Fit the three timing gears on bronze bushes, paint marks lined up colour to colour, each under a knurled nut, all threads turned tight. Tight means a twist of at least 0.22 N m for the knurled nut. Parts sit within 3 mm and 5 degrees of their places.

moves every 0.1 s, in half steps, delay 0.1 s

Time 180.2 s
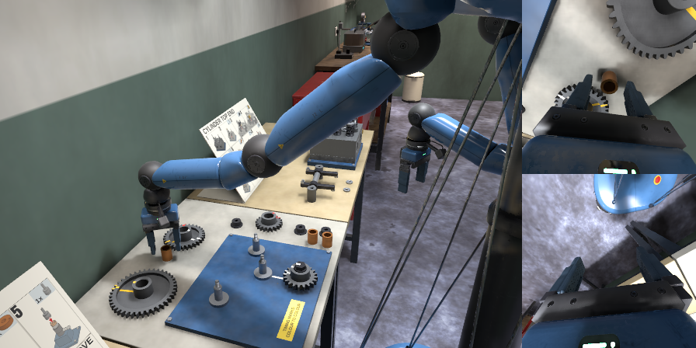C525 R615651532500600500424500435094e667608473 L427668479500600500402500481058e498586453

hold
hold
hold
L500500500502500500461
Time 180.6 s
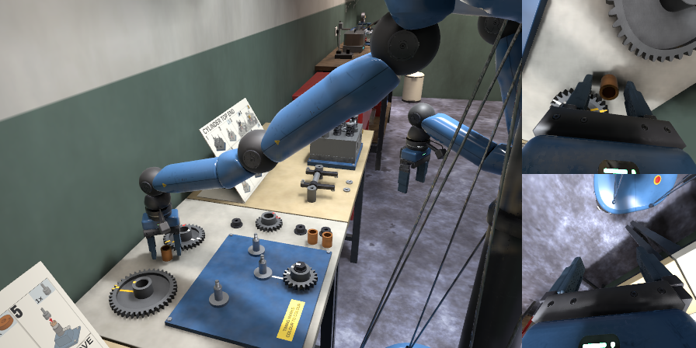C525 R615651532500600500424500435094e667608473 L427671479500600500402500481058e497583454

hold
hold
hold
hold
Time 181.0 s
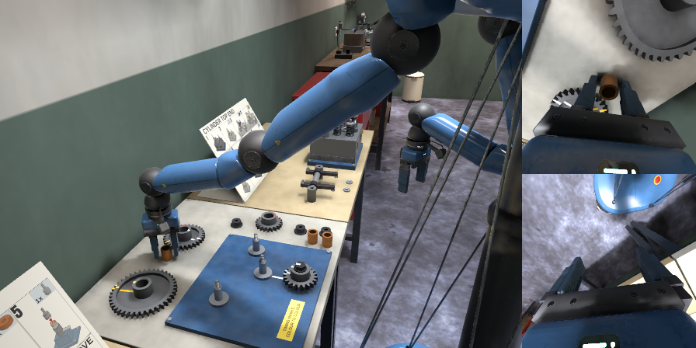C525 R615651532500600500424500435094e667608473 L427671479500600501402500481030e497584453

hold
hold
hold
L503484496
L507468493
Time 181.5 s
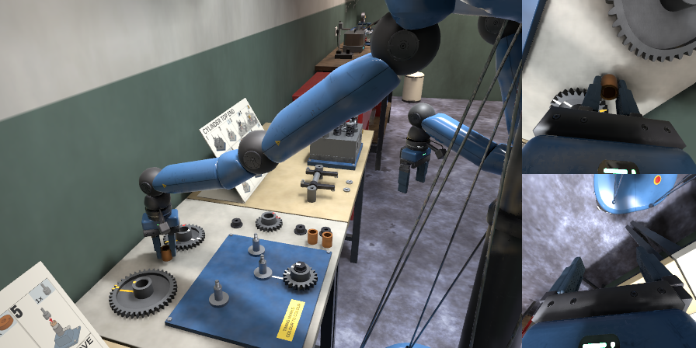C525 R615651532500600500424500435094e667608473 L427670479500600500402500481029e498585453

L519456479
L532450464
L547458448
L558468436498500500500
